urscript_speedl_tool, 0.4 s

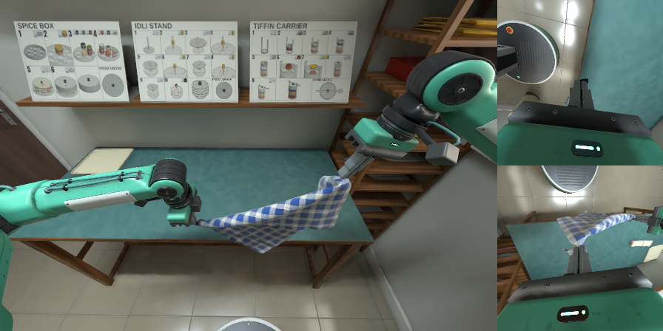R 221 279 285, -31 95 6, -94 -29 -16, 2. L -178 498 296, 1 100 9, 0 -9 100, 2. Base. Head 0 42. Camera 1469, 0 67 74, 100 0 0

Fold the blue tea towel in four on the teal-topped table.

speedl(in_tool([0.002, 0.000, -0.004, -0.01, 0.01, -0.05]), a=5) # right
rq_move(254) # right
speedl(in_tool([-0.007, -0.001, 0.020, -0.01, 0.01, 0.00]), a=5) # left
rq_move(255) # left
set_base([0.000, 0.000, 0.000])
set_head([0.00, 0.00])
